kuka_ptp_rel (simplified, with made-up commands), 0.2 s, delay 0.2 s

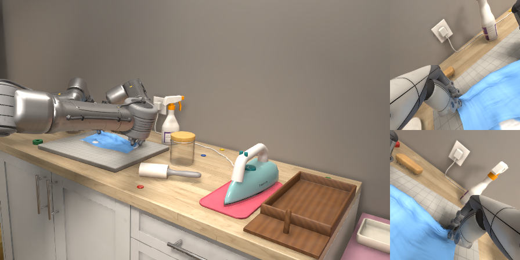R joints 76 25 -56 68 -137 77 -124, 760 14 43, 1 0 -100, 100 -2 1, 0, tips 16 33 133, 24 48 133, 4 49 134, -11 51 132. L joints 55 48 -49 96 43 -74 53, 765 239 44, 1 0 -100, -100 2 -1, 0, tips 16 -37 133, 25 -49 134, 8 -51 135, -11 -51 131. Torso joints 714. Base. Camera -235 -995 471, 79 56 -25, 59 -81 5

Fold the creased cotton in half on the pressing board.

L: PTP_REL {A1 0.05, A2 -0.03, A3 0.00, A4 -0.17, A5 0.05, A6 0.06, A7 -0.10}
